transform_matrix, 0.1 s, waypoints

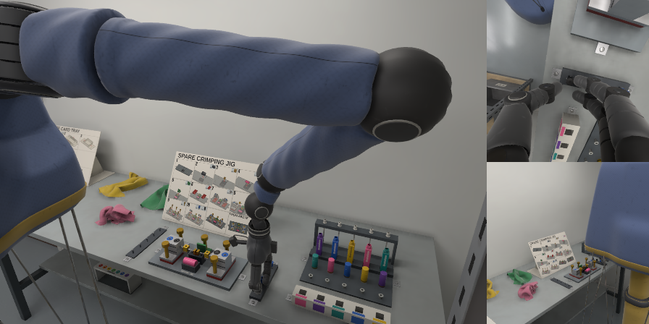R 396 -505 855, 1 0 -100, 99 17 1, 18, tips 0 -21 176, 15 20 178, -15 19 178. Base. Camera -276 -783 1543, 83 40 -38, 42 -91 -3
matrix: -0.172 0.985 0.007 0.396 0.985 0.172 0.002 -0.505 0.001 0.008 -1.000 0.855; gripper: 0.018; thumb: 0.000 -0.021 0.176; index: 0.015 0.020 0.178; middle: -0.015 0.019 0.178
base: 0.000 0.000 0.000

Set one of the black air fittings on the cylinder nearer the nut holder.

matrix: -0.173 0.985 0.001 0.395 0.985 0.173 0.010 -0.504 0.010 0.002 -1.000 0.843; middle: -0.015 0.020 0.178
